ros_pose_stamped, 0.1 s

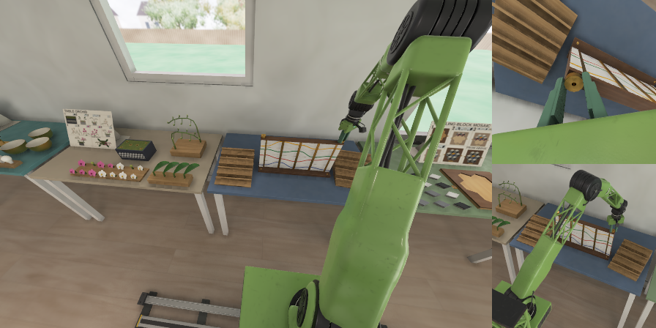R 861 -264 1010, 0 0 -100, -63 77 0, 29. Base. Camera 22 204 1588, 71 8 -70, 11 -99 0
pose: {position: {x: 0.8607, y: -0.2643, z: 1.0105}, orientation: {x: 0.336, y: -0.942, z: 0.000, w: 0.001}}
gripper: {position: 0.0286}
base: {forward: 0.0000, left: 0.0000, turn_left: 0.000}

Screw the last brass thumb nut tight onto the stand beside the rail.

pose: {position: {x: 0.8607, y: -0.2644, z: 1.0106}, orientation: {x: 0.328, y: -0.945, z: 0.000, w: 0.001}}
gripper: {position: 0.0199}
